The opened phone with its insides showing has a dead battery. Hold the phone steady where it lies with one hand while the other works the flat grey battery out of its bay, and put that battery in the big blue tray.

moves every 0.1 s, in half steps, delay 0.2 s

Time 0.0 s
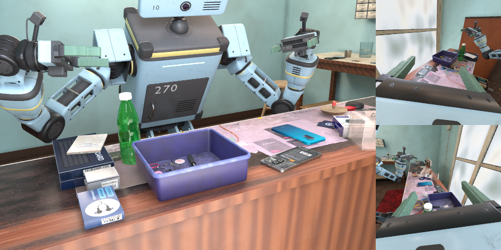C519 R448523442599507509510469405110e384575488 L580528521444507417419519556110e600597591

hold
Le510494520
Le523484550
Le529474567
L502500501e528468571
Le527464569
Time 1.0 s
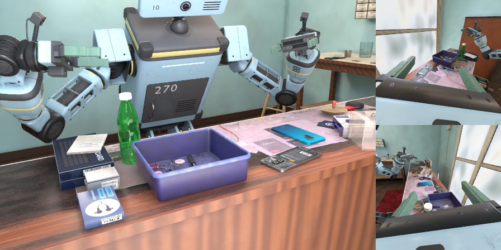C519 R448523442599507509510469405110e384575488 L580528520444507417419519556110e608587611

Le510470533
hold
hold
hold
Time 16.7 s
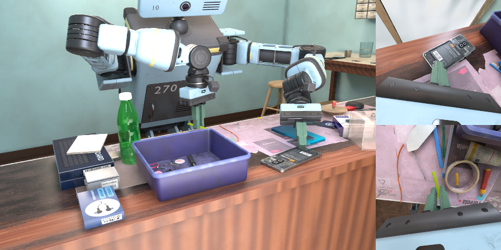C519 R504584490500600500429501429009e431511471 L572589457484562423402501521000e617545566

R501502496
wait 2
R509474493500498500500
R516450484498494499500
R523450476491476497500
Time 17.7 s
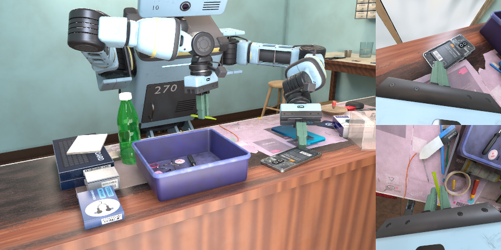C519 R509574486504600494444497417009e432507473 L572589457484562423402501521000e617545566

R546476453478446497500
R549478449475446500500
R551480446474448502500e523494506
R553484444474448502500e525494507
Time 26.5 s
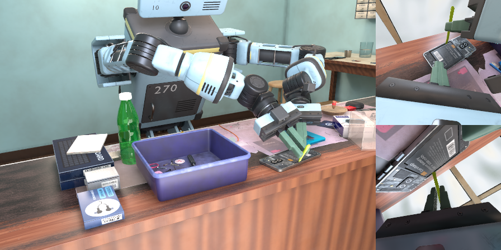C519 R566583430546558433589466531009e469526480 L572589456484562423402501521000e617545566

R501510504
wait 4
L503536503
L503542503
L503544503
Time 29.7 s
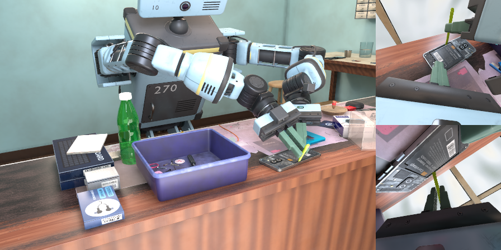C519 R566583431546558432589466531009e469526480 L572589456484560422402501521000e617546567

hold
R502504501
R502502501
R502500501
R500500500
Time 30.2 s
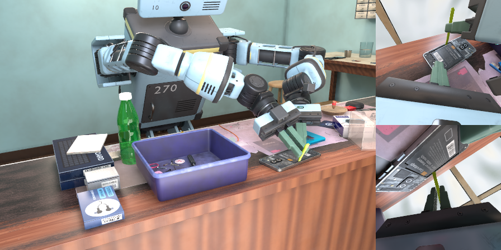C519 R566583431546558433589466531009e469525480 L572589456484560422402501521000e617546567

hold
hold
hold
R500500500
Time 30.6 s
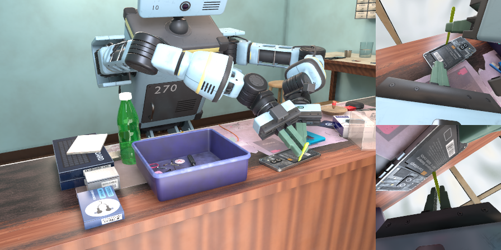C519 R566583431546558433589466531009e469525480 L572589456484560422402501521000e617546567

R500498500
hold
R502502501
hold
hold
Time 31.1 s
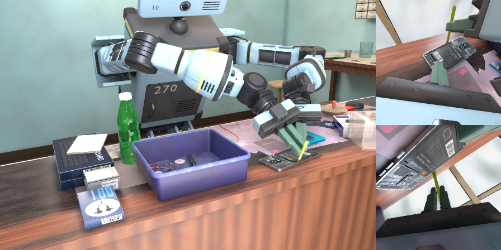C519 R565582431546558433589466531009e468525480 L572589456484560422402501521000e617546567

hold
R500502500
R500498500
hold
hold
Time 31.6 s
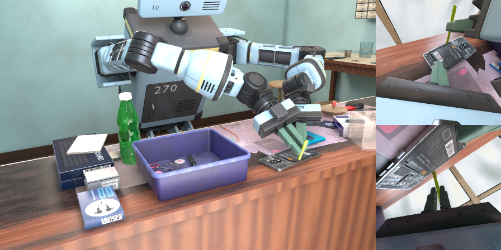C519 R565582431546558433589466531009e468524480 L572589456484560422402501521000e617546567

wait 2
R500502500
R498502499
hold
R499504497
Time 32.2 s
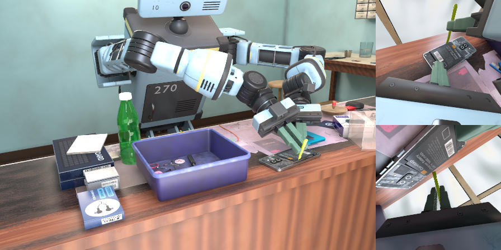C519 R565581431546558433589466531009e468524480 L572589456484560422402501521000e617546567

hold
hold
hold
R498504499
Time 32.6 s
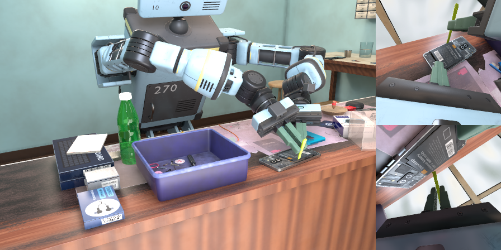C519 R565581431546558433589466531009e468524479 L572589456484560422402501521000e617546567

hold
R499504497
hold
hold
hold
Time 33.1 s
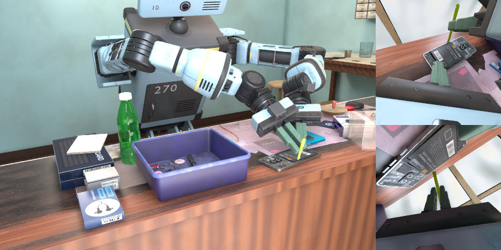C519 R564581431546559433589466531009e467523479 L572589456484560422402501521000e617546567

hold
R499504496
R497504497
hold
hold
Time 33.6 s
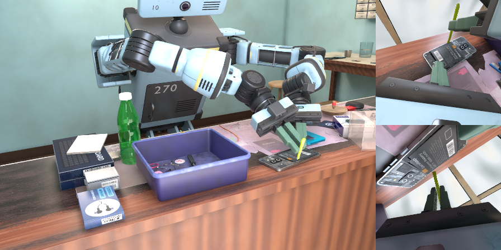C519 R564581431546559433589466531009e467523479 L572589456484560422402501521000e617546567

hold
R505506493
R505506491
R505504491
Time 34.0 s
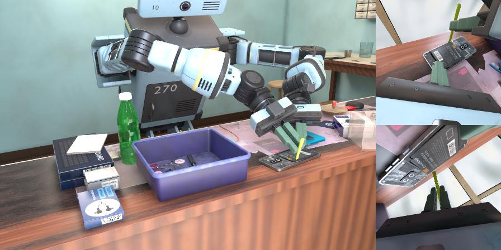C519 R564581431546559433589466531009e466523479 L572589456484560422402501521000e617546567

R508498490
R507486492
R505478493
R502486494
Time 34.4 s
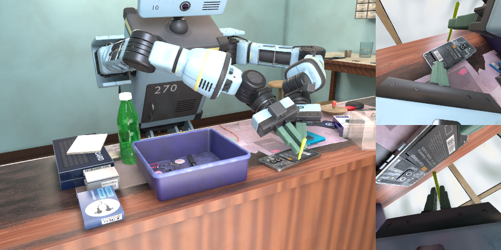C519 R564580430546559433589466531009e467523479 L572589456484560422402501521000e617546567

R501498496
L504554506
R503504497
hold
hold
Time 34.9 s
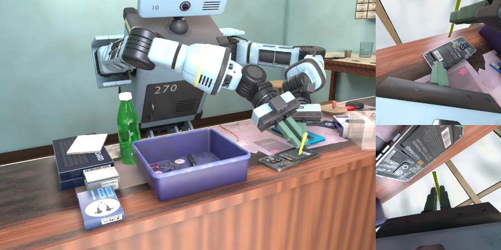C519 R564577430546559433589466531009e467522479 L572589456484560422402501521000e617546567

R504506495
hold
R503506497
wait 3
R494488504505504498500
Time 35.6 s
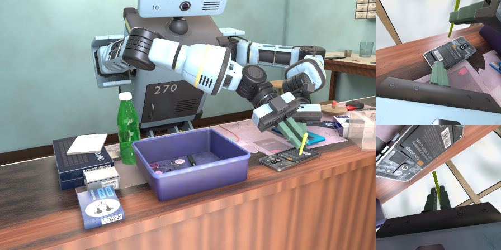C519 R565577430546559433589466531009e467522479 L572589456484560422402501521000e617546567

R485474514510508495500
R479476518522518486500 L502554505
R477488524534530480500
R472492526539536480500
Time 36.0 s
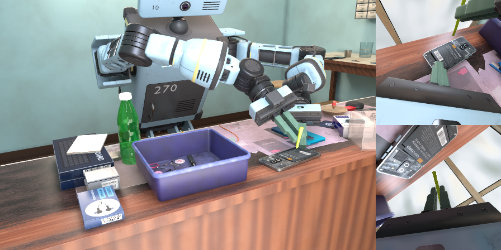C519 R562573432545561434589461525009e465519479 L572589456484560422402501521000e617546567

R468496531539536480500
R464500536538536482500
R461500539538538482500
R458502542538540483500e471486492
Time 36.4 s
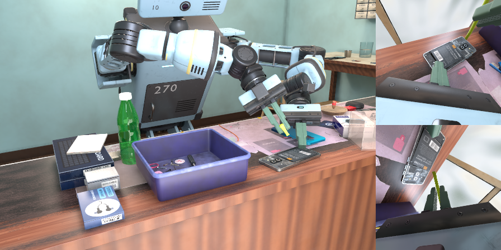C519 R555570440539572442583445488009e459517477 L572589456484560422402501521000e617546567

R455504544537542485500
R453506545534542487500
R452508547534544488500
R451510549533546490500
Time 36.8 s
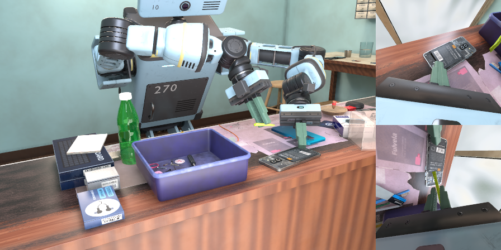C519 R545570450533582453565444449009e451514474 L572589456484560422402501521000e617546567

R451510551533546490500
R449512548530548492500
R449514548530548493500
R451518549529548495500e470496496
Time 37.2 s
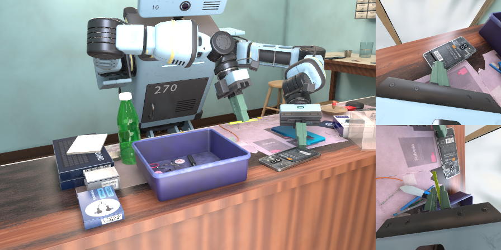C519 R533571462526589463537456418009e444514472 L572589456484560422402501521000e617546567

R452518547528550497500
R453518545526550498500
R457520544526550498500
R458522541525552500500
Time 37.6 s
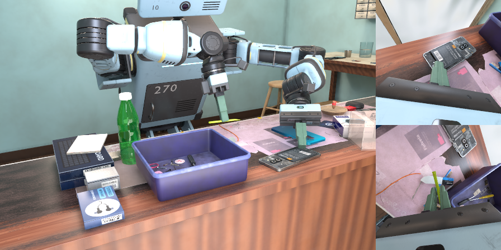C519 R521574473518595475501474403009e437513471 L572589456484560422402501521000e617546567

R461524539524552504500
R465524534521552505500
R470526532521554505500e490502499
R474528527521554507500e494506498
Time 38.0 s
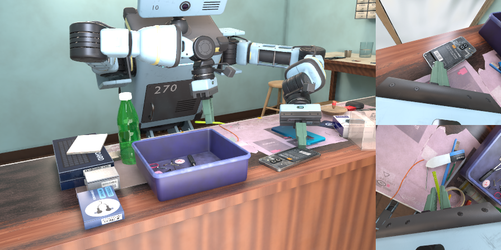C519 R512578483509599487463491407009e433516470 L572589456484560422402501521000e617546567

R478528522518550508500e497512497
R484534516513532506500
R490536509505512504500
R497522503
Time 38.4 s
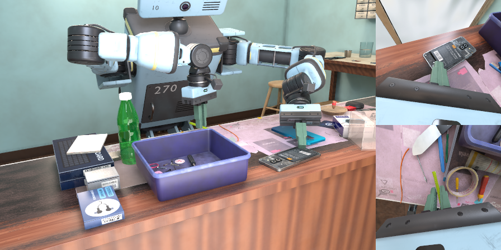C519 R506584489502600499431500427009e431517470 L572589456484560422402501521000e617546567

R501508498500500500500
hold
hold
hold
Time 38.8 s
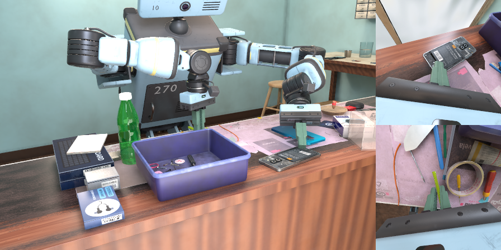C519 R504587490501600500429501429009e431519469 L572589456484560422402501521000e617546567

hold
hold
R503500497
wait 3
R501506496
R501510496
R501512496
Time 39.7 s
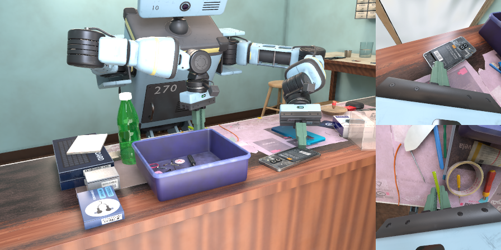C519 R505587490501600500430501429009e431519469 L572589456484560422402501521000e617546567

R501514496
R501514496502502501500
R503514497
R504514495
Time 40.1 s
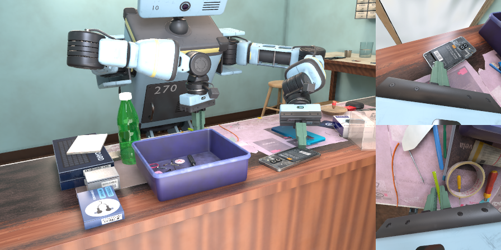C519 R504589490501600500430500429009e431520469 L572589456484560422402501521000e617546567

R503514497
R501514496
R501514496
R501512496501500503500
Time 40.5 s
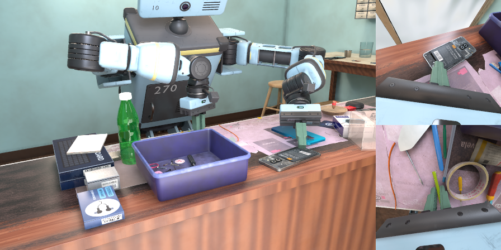C519 R504591490501600500429501430009e431522469 L572589456484560422402501521000e617546567

hold
hold
R503502497500500500500
hold
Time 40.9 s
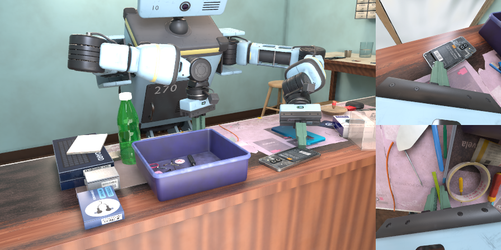C519 R504593490501600500429500430009e432522468 L572589456484560422402501521000e617546567

hold
hold
R501502496502500501510
R501502496502500501509
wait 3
